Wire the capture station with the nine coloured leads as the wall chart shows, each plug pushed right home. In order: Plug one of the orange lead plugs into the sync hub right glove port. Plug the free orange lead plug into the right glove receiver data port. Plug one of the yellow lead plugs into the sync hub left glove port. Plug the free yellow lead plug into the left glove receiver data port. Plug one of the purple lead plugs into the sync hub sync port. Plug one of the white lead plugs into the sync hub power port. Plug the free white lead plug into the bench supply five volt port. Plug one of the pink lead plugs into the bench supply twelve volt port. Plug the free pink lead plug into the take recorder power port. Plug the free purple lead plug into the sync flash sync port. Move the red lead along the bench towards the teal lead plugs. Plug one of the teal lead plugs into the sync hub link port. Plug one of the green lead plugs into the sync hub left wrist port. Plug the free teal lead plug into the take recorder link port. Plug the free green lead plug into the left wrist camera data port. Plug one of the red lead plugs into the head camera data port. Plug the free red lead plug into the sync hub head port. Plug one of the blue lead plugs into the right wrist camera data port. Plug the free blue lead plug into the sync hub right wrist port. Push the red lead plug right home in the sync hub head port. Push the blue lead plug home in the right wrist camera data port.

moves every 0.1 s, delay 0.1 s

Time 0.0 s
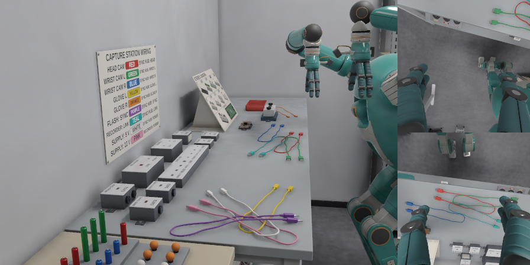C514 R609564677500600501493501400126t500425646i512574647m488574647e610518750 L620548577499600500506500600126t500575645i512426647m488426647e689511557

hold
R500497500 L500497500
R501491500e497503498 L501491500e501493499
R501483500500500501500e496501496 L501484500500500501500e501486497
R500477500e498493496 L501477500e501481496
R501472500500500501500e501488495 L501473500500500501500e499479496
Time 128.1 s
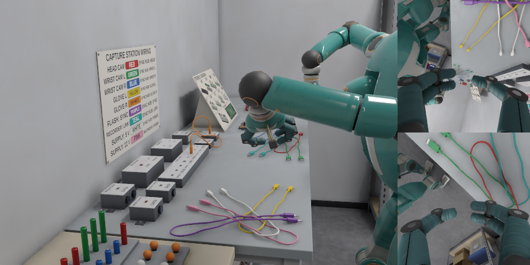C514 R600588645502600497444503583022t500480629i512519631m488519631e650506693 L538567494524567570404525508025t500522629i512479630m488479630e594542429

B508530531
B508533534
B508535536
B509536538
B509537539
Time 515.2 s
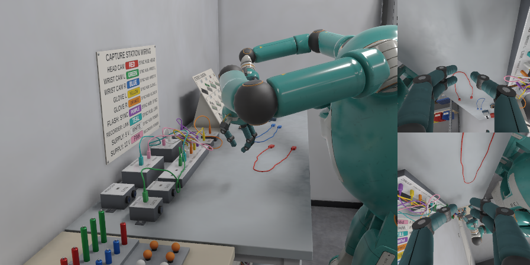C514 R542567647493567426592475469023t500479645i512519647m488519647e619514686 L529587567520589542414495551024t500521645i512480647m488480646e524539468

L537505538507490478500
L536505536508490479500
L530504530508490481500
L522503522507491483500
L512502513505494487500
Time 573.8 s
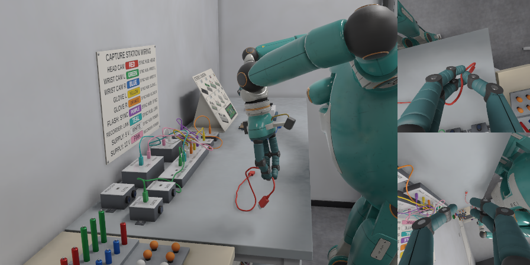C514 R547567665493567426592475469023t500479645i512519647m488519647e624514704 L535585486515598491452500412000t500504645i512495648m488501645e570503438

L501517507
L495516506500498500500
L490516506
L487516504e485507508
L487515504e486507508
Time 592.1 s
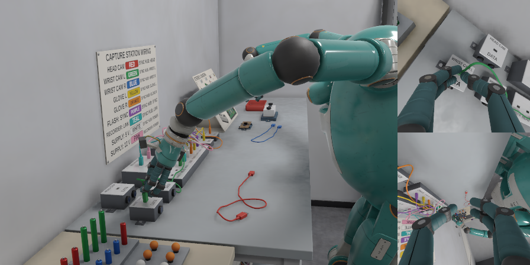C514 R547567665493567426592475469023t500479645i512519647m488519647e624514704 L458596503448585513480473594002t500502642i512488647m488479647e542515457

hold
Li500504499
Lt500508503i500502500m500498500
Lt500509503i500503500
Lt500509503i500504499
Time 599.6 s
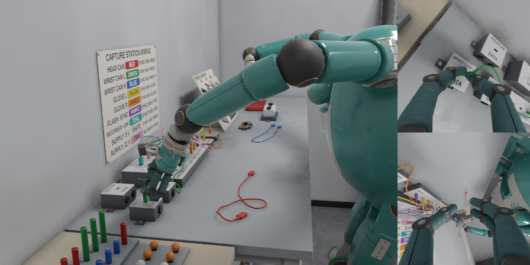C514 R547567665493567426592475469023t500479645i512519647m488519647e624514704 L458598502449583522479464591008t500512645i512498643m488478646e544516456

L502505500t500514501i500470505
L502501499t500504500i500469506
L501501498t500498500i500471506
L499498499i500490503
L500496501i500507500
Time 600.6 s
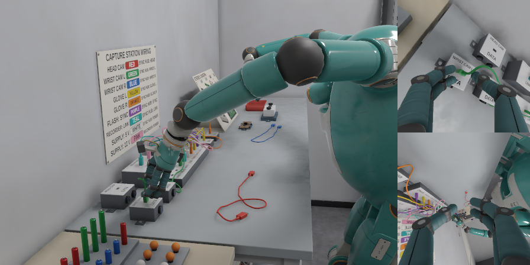C514 R547567665493567426592475469023t500479645i512519647m488519647e624514704 L458597502451584521478465591027t500522646i512478647m488478646e544515455

L510498497498502503500i500501500
L510497498496504506500
L510498498494506510500
L510498499493507513500
L508498499494507512500
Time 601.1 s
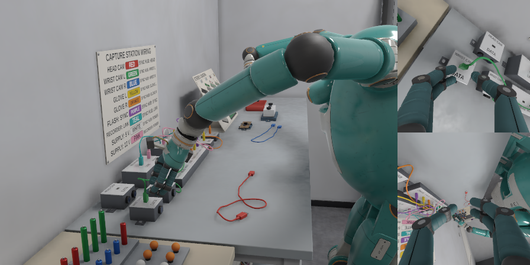C514 R547567665493567426592475469023t500479645i512519647m488519647e624514704 L463595501443580518489470595027t500522646i512479647m488478646e549513450

L505498499495506510500
L503499500
hold
hold
hold
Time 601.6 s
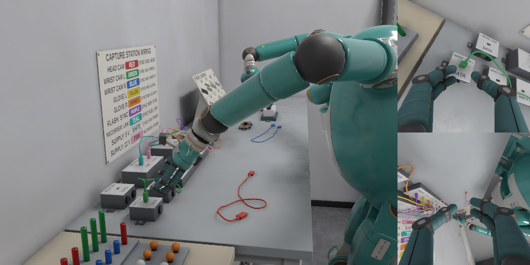C514 R547567665493567426592475469023t500479645i512519647m488519647e624514704 L465594501435574517498476597027t500522646i512479647m488478646e551514448

L503499499500499498500t500497499i500502499m500501500
L507496498501497494500t500493498i500505499m500504499
L513491496502494489500t500498499i500502500m500501500
L518488495503492484500t500502501i500499501
L522485494505490481500t500503501
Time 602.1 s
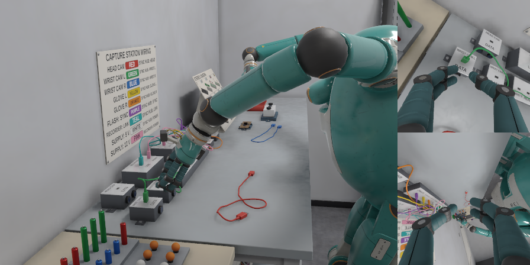C514 R547567665493567426592475469023t500479645i512519647m488519647e624514704 L471590499446583516486473595021t500519645i512481646m488480646e553509448

L525485493505489478500e506483499
L525487494505489477500e503489500
L524490495505488477500e502493500
L525498494505488477500
L522500494506488478500
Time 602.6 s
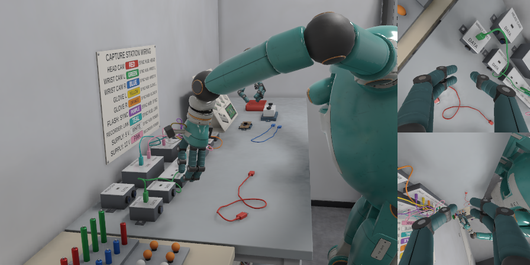C514 R547567665493567426592475469023t500479645i512519647m488519647e625514704 L487585496483597519451475584024t500521645i512480647m488480646e555504447

L523509494506489477500
L523510495506489477500
L522511495506488477500
L522511494505488477500
L523511493505489477500
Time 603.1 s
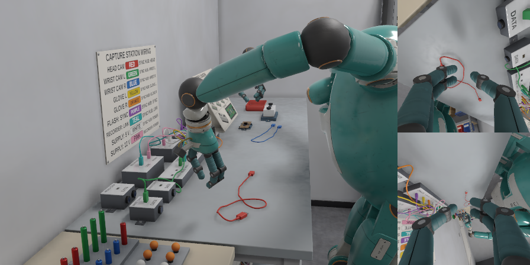C514 R547567665493567426592475469023t500479645i512519647m488519647e624514704 L500590494519593533426491567024t500521645i512480647m488480646e553508448

L523512494506489478500
L522513494505488478500
L522513493505489478500
L519515494505490480500
L514518496504491483500
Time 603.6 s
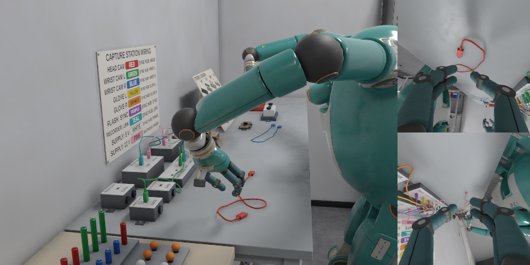C514 R547567665493567426592475469023t500479645i512519647m488519647e624514704 L512596492542577548416513552024t500521645i512480647m488480646e550515449

L509520498503493487500
L504520499502495491500
L501515500501497494500
L500510500501499497500
L500505500
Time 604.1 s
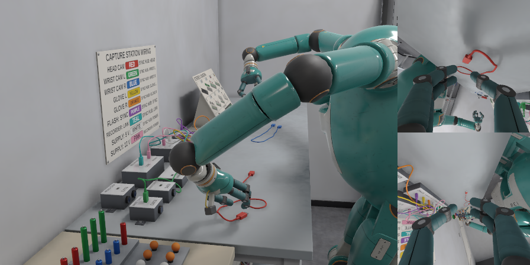C514 R547567665493567426592475469023t500479645i512519647m488519647e624514704 L515605492549567556415525546024t500521645i512480647m488480646e547524452

hold
L500500500
hold
L500501500
L501504502500499500500e498499502
L501509503
L502512504500498499500
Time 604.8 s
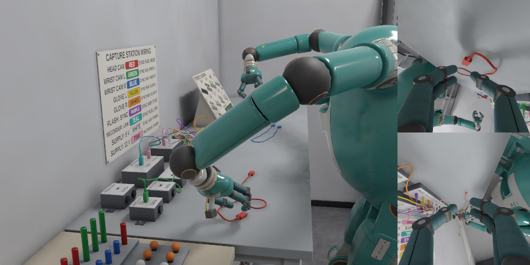C514 R547567665493567426592475469023t500479645i512519647m488519647e624514704 L515607492549567556414524545024t500521645i512480647m488480646e546525453

L502515504
L501513503
L501511501
L501508500
L502507499
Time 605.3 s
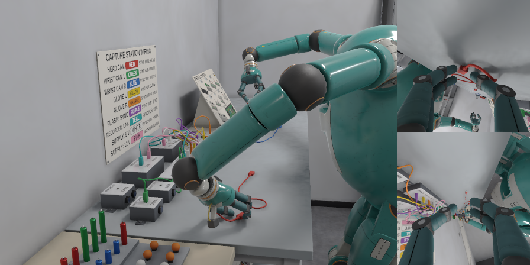C514 R547567665493567426592475469023t500479645i512519647m488519647e624514704 L515613494548566557414525544022t500519645i512480647m488480646e545528454

L503507498t500503501
hold
Lt500504502
Lt500505503
L503506498498500499500t500500502i500505499m500503500
Lt500498502i500506500m500504501
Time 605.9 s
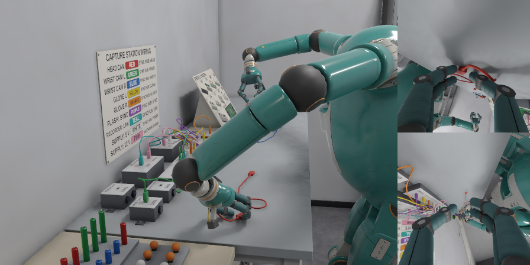C514 R547567665493567426592475469023t500479645i512519647m488519647e624514704 L515613494547567558413524544020t500518645i512481647m488480646e545528454

L503507498t500497501
Lt500497501i500505500m500505500
Lt500496501i500505500m500506500
Lt500501501i500501500m500506500
Lt500502500m500505500
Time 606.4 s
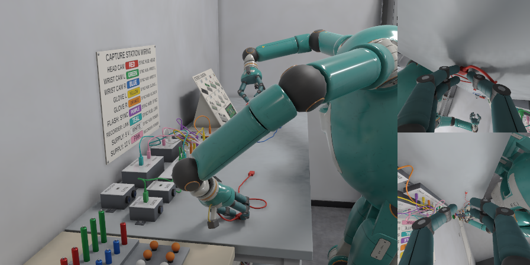C514 R547567665493567426592475469023t500479645i512519647m488519647e624514704 L515613494548567557413525543010t500514646i512485647m488488647e545528454

Lm500506500
Lm500506500
Li500500501m500506499
Lm500506500
Lm500506500
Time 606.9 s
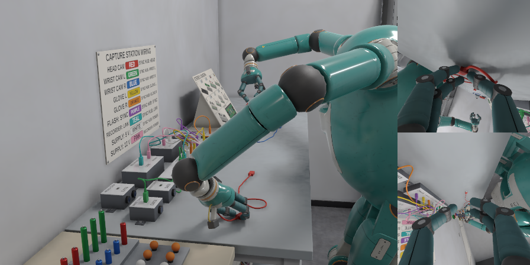C514 R547567665493567426592475469023t500479645i512519647m488519647e624514704 L515613494548566557413525543007t500514645i512485646m488496647e545528454

Lt500498500i500502500m500502499
Lt500494498i500506498m500504497
L502506498t500490497i500508498m500505497
L502503498
L501498498t500492497
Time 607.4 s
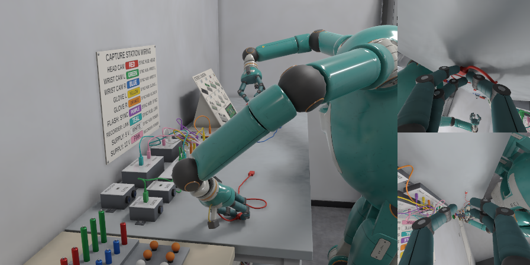C514 R547567665493567426592475469023t500479645i512519647m488519647e624514704 L515613494548567557414526543002t500512645i512485646m488502644e545528454

L500490499499501502500i500508498m500502499
L498481501499502505500t500494497m500501499
L494478504498504509500t500497499i500506498m500499500
L490479507497507514500m500498501
L486480510495510518500
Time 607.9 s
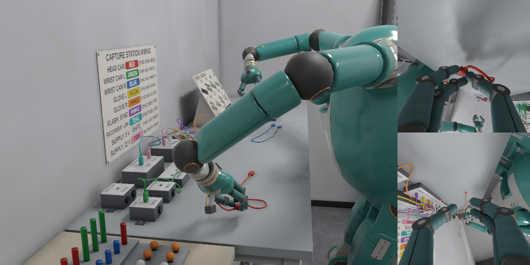C514 R547567665493567426592475469023t500479645i512519647m488519647e624514704 L513604495542575551414515548003t500512645i512484647m488501645e548519451

L484481512494512521500t500497499
L483482513494513523500
L483483512494513524500
L484483511494512523500
L483483512494512523500
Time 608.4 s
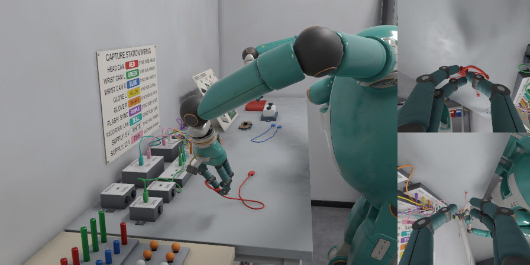C514 R547567665493567426592475469023t500479645i512519647m488519647e624514704 L501593501512594530429487569003t500512645i512484647m488500645e552509449

L481484513494513523500
L477485514494513523500e500488503
L470485516494512523500
L463486519494512524500
L457488521494512524500
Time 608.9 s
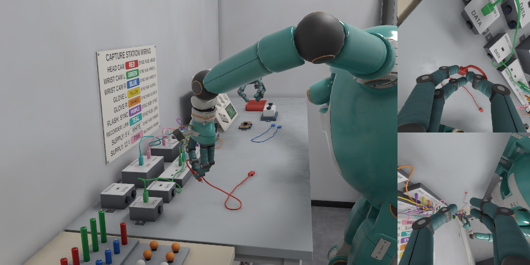C514 R547567665493567426592475469023t500479645i512519647m488519647e624514704 L486586508479596519454473585003t500512645i512484647m488500645e550504451

L454489522494513523500m500501500
L453490521494512523500t500495498i500507498m500501499
L454494519495511522500m500502499e484503519
L459503517496510519500t500493498i500508498m500502499e484507519
L463511515496508516500t500493497i500509497m500503499
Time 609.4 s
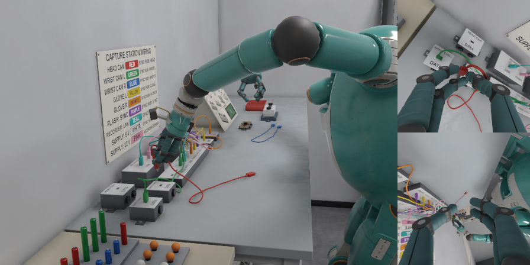C514 R547567665493567426592475469023t500479645i512519647m488519647e624514704 L458582519444581516488473596002t500512645i512484647m488501645e541506461

L469520510497506512500t500492497i500510497
L474521508498505509500m500503499
L482518505499503506500
L489512503499501504500t500492497
L494505501t500493497i500509497m500502499
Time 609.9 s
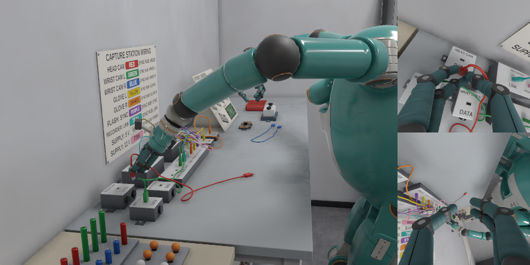C514 R547567665493567426592475469023t500479645i512519647m488519647e624514704 L447590522436575517498476597001t500511645i512484647m488502645e535515468

L499502500500500501500t500496499i500507498m500499500
Lt500497499i500506498
hold
L499501500
L495502501500499500500
